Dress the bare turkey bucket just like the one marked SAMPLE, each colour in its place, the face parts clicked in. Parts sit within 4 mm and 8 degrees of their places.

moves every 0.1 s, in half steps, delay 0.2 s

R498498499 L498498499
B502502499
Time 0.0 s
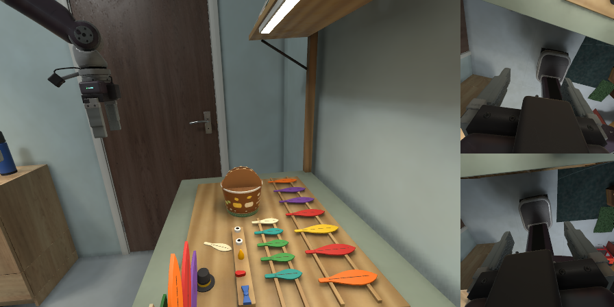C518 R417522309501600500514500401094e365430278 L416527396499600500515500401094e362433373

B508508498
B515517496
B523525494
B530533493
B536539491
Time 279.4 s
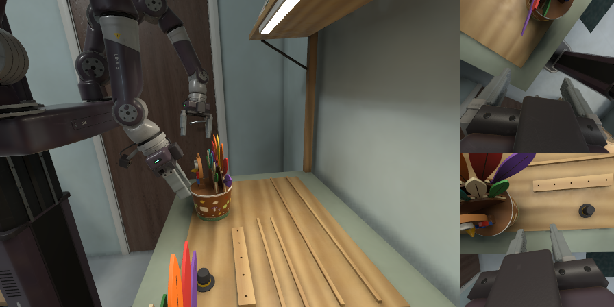C518 R470567375538592508515502401045e442444368 L463547459489594468416474453094e438432465

R532548409496524526500
R533546407496522526500
R529546408497520528500
R520546425500516525500
R512544449502510517500
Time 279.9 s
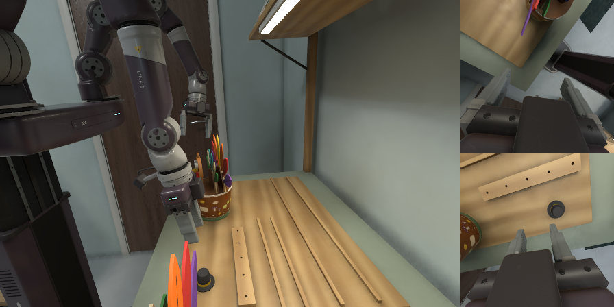C518 R478581350515599500494501400045e455456351 L463547459489594468416474453094e438432465

R502534476500504510500
R498516491
hold
R498498501
hold
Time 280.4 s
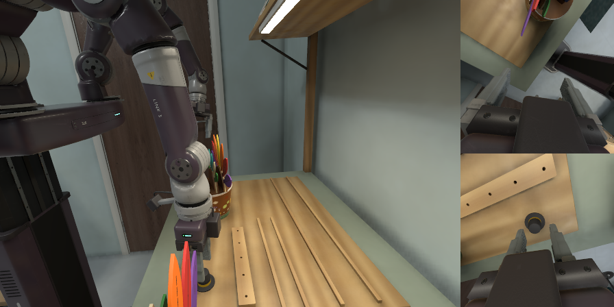C518 R481591339500600500486500401045e460466342 L463547459489594468416474453094e438432465

hold
R501512504
R502526509500498500500
R502532507
R500532502
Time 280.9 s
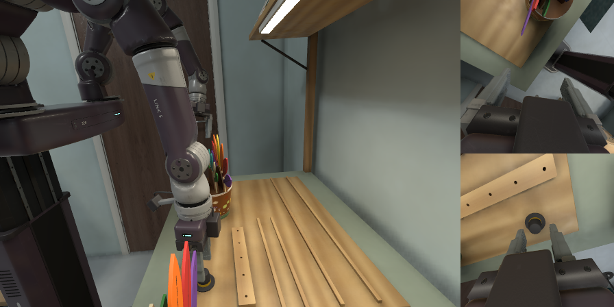C518 R481592339500600500486500401045e460468343 L463547459489594468416474453094e438432465

R498524500
R498514500
hold
hold
R498498500500500500460
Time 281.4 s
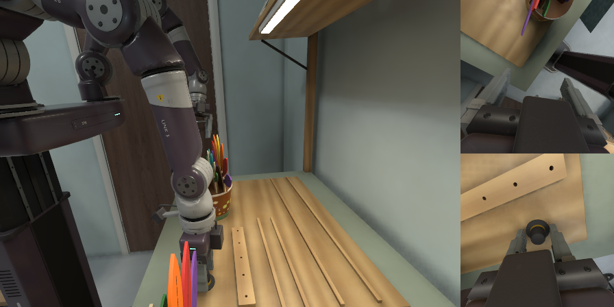C518 R482599340500600500487500401045e462475343 L463547459489594468416474453094e438432465

R498498500500500500460
R498498500500500500460
hold
hold
R498498500500500498470
R500496502
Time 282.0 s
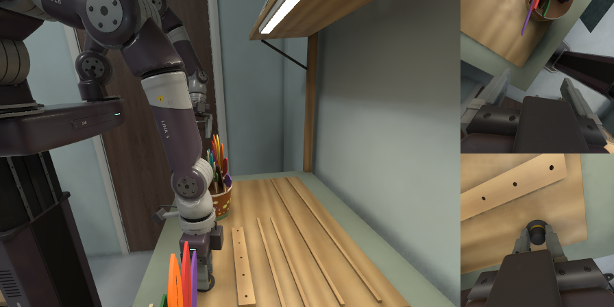C518 R481599340500600500487500401027e462475343 L463547459489594468416474453094e438432465

R499476506
R497454514
R494438540500494500500
R489430569500486502500
R489426586500482502500
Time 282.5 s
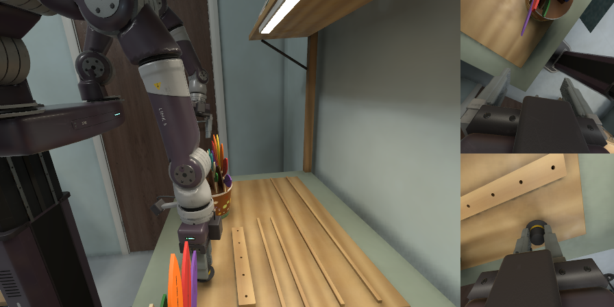C518 R481593342501600500487500401027e461470344 L463547459489594468416474453094e438432465

R488428590502482500500
R489428588502482500500
R489426586501484502500
R490422584501484502500
R490420584502486500500
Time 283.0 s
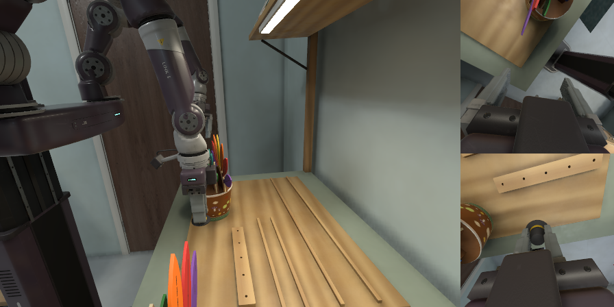C518 R479574365501600499503499400027e455452360 L463547459489594468416474453094e438432465

R489418580502492500500
R490416576
R487414577
R487418579500504502500
R485436587
